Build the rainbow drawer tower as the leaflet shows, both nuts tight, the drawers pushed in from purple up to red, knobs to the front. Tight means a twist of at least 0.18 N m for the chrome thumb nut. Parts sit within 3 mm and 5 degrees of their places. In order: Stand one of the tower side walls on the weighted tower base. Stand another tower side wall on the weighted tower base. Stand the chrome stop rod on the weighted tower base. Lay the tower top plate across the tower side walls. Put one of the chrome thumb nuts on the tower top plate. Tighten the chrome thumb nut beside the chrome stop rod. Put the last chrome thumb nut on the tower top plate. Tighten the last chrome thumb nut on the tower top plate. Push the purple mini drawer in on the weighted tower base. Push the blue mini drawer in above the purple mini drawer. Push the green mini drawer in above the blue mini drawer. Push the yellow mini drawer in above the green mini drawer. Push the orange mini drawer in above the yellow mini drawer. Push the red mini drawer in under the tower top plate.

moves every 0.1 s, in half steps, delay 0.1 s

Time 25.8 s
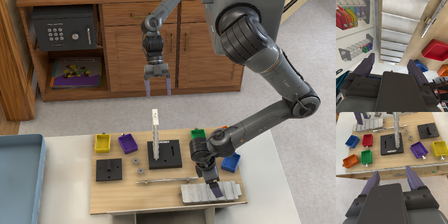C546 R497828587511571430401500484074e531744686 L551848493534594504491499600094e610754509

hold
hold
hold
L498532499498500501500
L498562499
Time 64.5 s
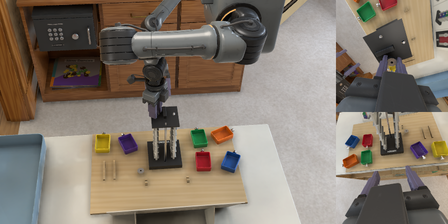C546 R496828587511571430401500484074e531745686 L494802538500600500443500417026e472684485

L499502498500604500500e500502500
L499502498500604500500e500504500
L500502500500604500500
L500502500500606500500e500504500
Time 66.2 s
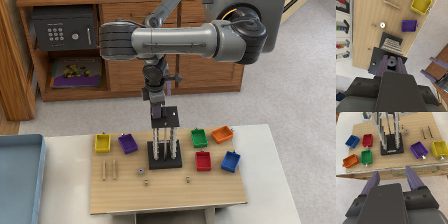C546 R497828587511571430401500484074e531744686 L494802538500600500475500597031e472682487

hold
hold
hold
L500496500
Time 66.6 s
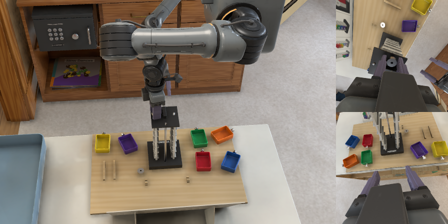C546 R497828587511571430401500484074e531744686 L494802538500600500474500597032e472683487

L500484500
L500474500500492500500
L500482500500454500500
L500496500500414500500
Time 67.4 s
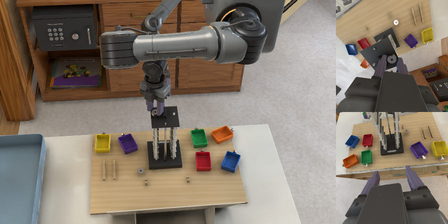C546 R497828587511571430401500484074e531744686 L494798538500600500405500532032e473686481

L500502500500392500500e503518489
L500502500500392500500
L500500500500392500500
L500500500501392502500
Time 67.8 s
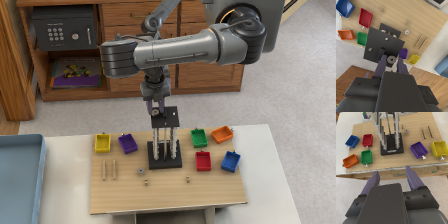C546 R497828587511571430401500484074e531744686 L494798538501600500408500461032e473689479

L500500500500392500500
L500500500500392500500e503516489
L500500500498392501500
L500500500498392501500
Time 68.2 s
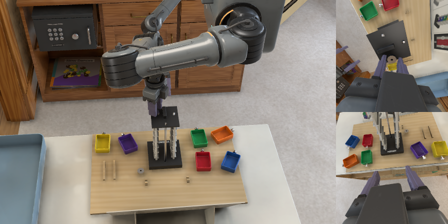C546 R497828587511571430401500484074e531744686 L494798538500600500477500403032e474695475

L500500500500392500500
L498500501500392500500e506520490
L500500500500392500500
L501500502500390500500e501506498
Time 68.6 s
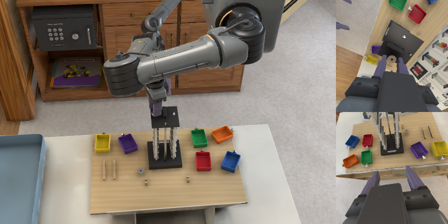C546 R497828587511571430401500484074e531744686 L493798538500600500557500418032e476700473

L500500500500392500500e497488505
L500500500498392501500
L500500500500392500500e502508501
L500502500500392500500e498490507
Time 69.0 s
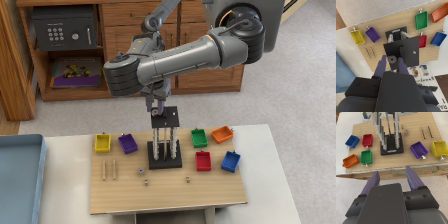C546 R497828587511571430401500484074e531744686 L494798538500600500599500487032e476700473

L499500498500392500500
L498500501500392500500e502506499
L502500499500392500500
L500500500500398500500
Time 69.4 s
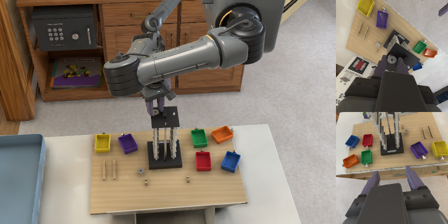C546 R497828587511571430401500484074e531744686 L493798538500600500582500557032e475700473

L500510500500438500500
L500518500500480500500
L502518501
L500512500
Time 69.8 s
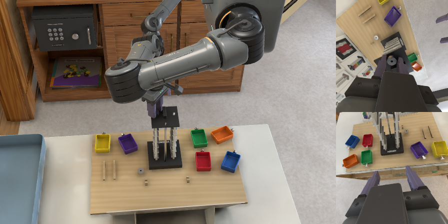C546 R497828587511571430401500484074e531744686 L494801538500600500555500584032e476705472

L500506500
hold
hold
L500500500500500500487
hold
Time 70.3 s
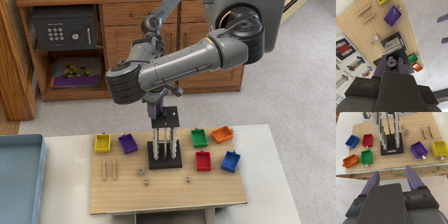C546 R497828587511571430401500484074e531744686 L494802538500600500555500583032e477705472

hold
hold
L500500500500508500500
L500500500500546500500e495486505
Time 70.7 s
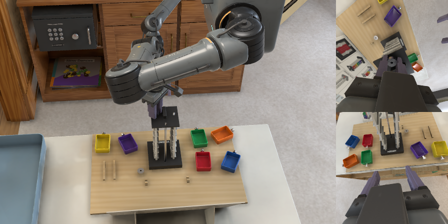C546 R497828587511571430401500484074e531744686 L494802538500600500557500582026e477705472

L500500500500588500500
L500500500500606500490
L500500500500608500500e493476512
L500500500500608500500
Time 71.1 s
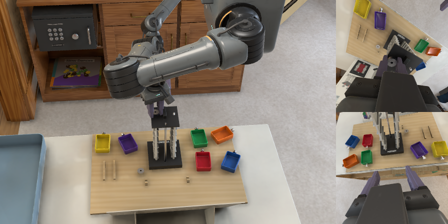C546 R497828587511571430401500484074e531744686 L494802538500600500595500532026e476702474

L500500500500608500500
L500500500500608500500
L500500500500608500500e493474512
L500500500500608500500
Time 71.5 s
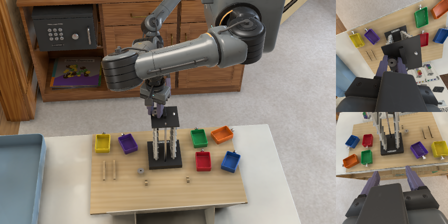C546 R497828587511571430401500484074e531744686 L494802538500600500582500442025e474696477

L500500500500608500500
L500500500500608500500e494474516
L500500500500608500500
L500500500500610500500
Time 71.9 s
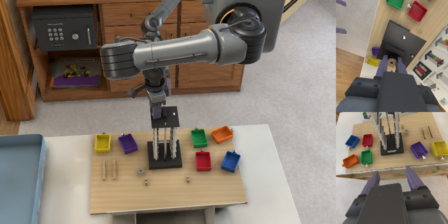C546 R497828587511571430401500484074e531744686 L494802538500600500512500401025e473690481

L500500500500610500500e495478520
L500500500500608500500
L500500500500608500500
L500500500500608500500e499496504
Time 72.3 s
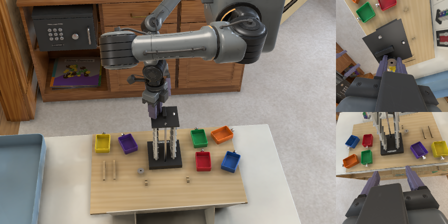C546 R497828587511571430401500484074e531744686 L494802538500600500434500425025e472685484

L500500500500608500500
L500500500500608500500e499492511
L500500500500608500500e500500500
L500500500500608500500
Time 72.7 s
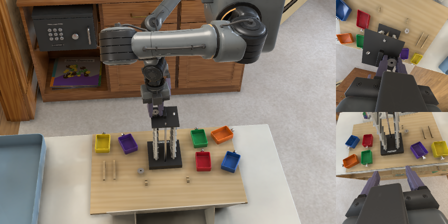C546 R497828587511571430401500484074e531744686 L494802538500600500401500488025e472685485

L500500500500608500500e500502500
L500500500500608500500e501508496
L500500500500608500500
L500500500500610500500
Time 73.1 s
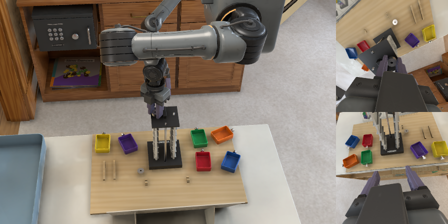C546 R497828587511571430401500484074e531745686 L494802538500600500432500573025e472684485

L500500500500602500500
L500500500500562500500
L500500500500520500500
hold
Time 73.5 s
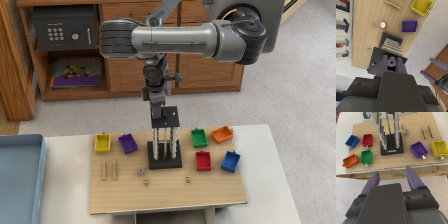C546 R497828587511571430401500484074e531745686 L494802538500600500474500597025e472681488

hold
L500500500500500500510
L500500500500500500506
hold
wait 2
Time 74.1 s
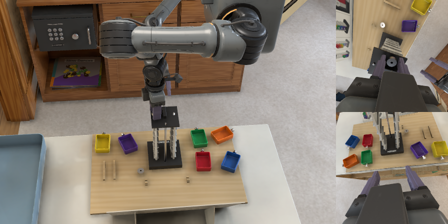C546 R497828587511571430401500484074e531745686 L494802538500600500475500597035e472681488

hold
L500492500
L500478500
L500476500500474500500
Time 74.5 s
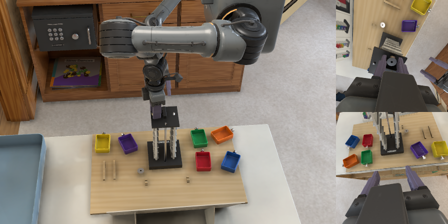C546 R497828587511571430401500484074e531745686 L494800538500600500475500597031e472680488

L498488501500430500500
L500498500500402500500e500514485
L500500500500394500500
L500502500500392500500
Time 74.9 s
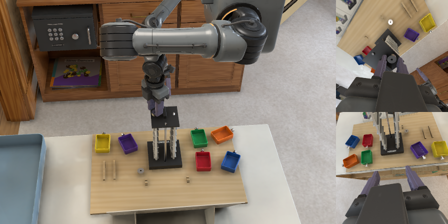C546 R497828587511571430401500484074e531744686 L494798538500600500420500561031e472682484

L501502502500392500500
L500500500500392500500
L500500500500392500500e501520489
L500500500500392500500
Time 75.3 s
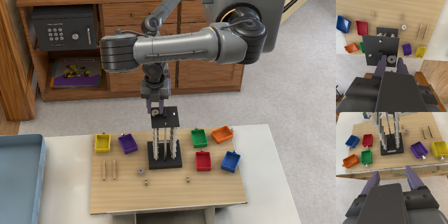C546 R497828587511571430401500484074e531744686 L494798538500600500402500482031e473688480

L498500501500390500500
L500500500498392501500
L500500500498392501500e502520493
L500500500500392500500
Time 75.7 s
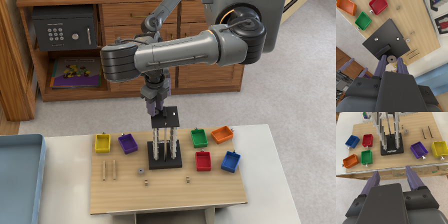C546 R497828587511571430401500484074e531744686 L494798538500600500448500414031e474693477

L500500500500392500500
L500500500500392500500e504516493
L500500500500392500500
L500500500500392500500
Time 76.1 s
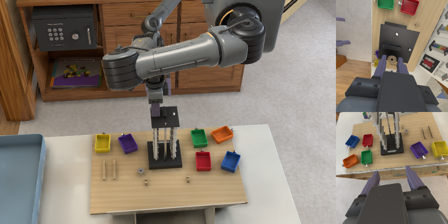C546 R497828587511571430401500484074e531744686 L494798538501600500529500404031e475697474

L500500500498392501500
L500500500498392501500
L500500500500392500500e502504499
L500502500500392500500e496484507
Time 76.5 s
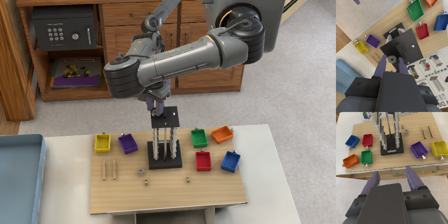C546 R497828587511571430401500484074e531744686 L494798538500600500585500448031e476701473

L500500500500392500500
L500500500500392500500
L500500500500392500500e499496504
L500500500500392500500e497486511
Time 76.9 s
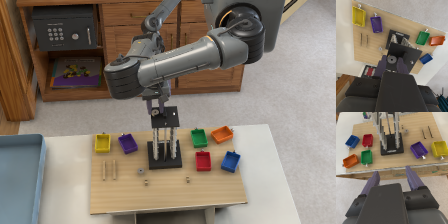C546 R497828587511571430401500484074e531744686 L494799538500600500596500529031e476701472

L498498501500392500500
L500506500500416500500
L500516500500460500500
L500518500
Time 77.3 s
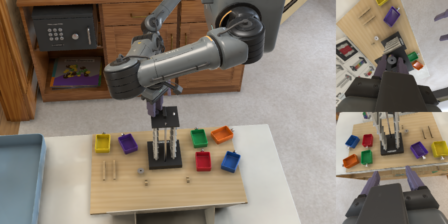C546 R497828587511571430401500484074e531744686 L493800538500600500555500583031e476702473

L502514499
L502510499
hold
hold
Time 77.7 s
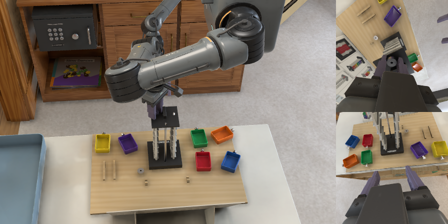C546 R497828587511571430401500484074e531744686 L494802538500600500555500583031e476704473

L500498500500500500487
hold
L500500500
hold
hold
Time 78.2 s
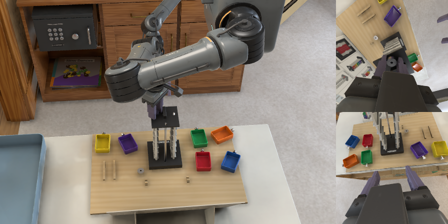C546 R497828587511571430401500484074e531744686 L494802538500600500555500583026e476704473

hold
L500500500500508500500
L500500500500546500490e495486505
L500500500500588500500
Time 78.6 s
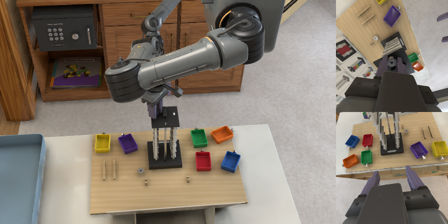C546 R497828587511571430401500484074e531744686 L494802538500600500561500579025e476704473

L500500500500604500500
L500500500500608500500e493476512
L500500500500608500500
L500500500500608500500
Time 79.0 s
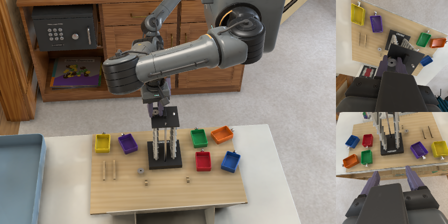C546 R497828587511571430401500484074e531744686 L494802538500600500600500501025e474698476

L500500500500608500500e494476516
L500500500500608500500
L500500500500608500500
Re500500500 L500500500500608500500e495474518
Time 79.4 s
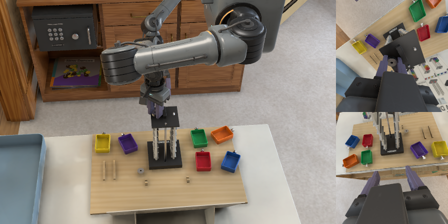C546 R497828587511571430401500484074e531744686 L494802538500600500568500427025e473693479

L500500500500610500500
L500500500500610500500
L500500500500608500500e497472518
L500500500500608500500
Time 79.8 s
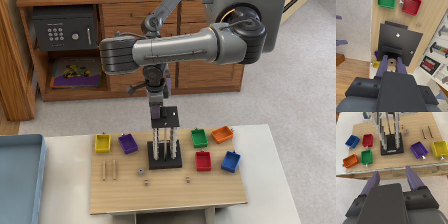C546 R497828587511571430401500484074e531744686 L494802538500600500491500400025e472687483

L500500500500608500500
L502500499500608500500e500500500
L500500500500608500500
L500500500500608500500e500502500
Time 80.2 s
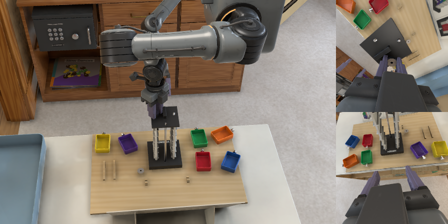C546 R497828587511571430401500484074e531745686 L494802538500600500420500440025e472685485

L500500500500608500500e500502500
L500500500500608500500
L500500500500610500500e500500500
L500500500499610498500
